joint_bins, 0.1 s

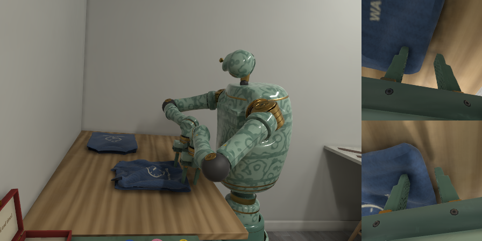R joints 83 29 -103 133 93 -105 51, 314 -90 835, 10 -1 -100, -100 1 -10, 42. L joints 65 33 -86 135 97 -125 50, 313 98 836, 10 0 -100, -100 1 -10, 42. Torso joints 289. Base. Camera 614 1196 1319, -20 -96 -19, -98 19 11

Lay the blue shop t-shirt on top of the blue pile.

128 128 128 128 127 128 127 97 128 128 128 127 127 128 127 98 128 128 128 128
